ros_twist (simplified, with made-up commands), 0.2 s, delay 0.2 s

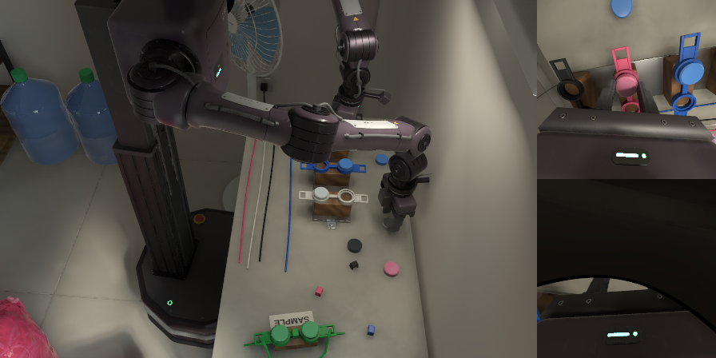R 589 -110 32, 0 -1 -100, 36 -93 1, 50. L 445 119 96, 0 0 -100, -15 -99 0, 35. Base. Camera 425 -903 1057, -13 64 -76, 98 19 -1

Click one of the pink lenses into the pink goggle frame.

right_twist: {linear: {x: 0.000, y: 0.000, z: 0.000}, angular: {x: 0.00, y: 0.00, z: 0.00}}
right_gripper: {position: 0.050}
left_twist: {linear: {x: 0.004, y: -0.002, z: -0.030}, angular: {x: 0.00, y: 0.00, z: 0.00}}
left_gripper: {position: 0.025}
cmd_vel: {linear: {x: 0.000, y: 0.000}, angular: {z: 0.00}}
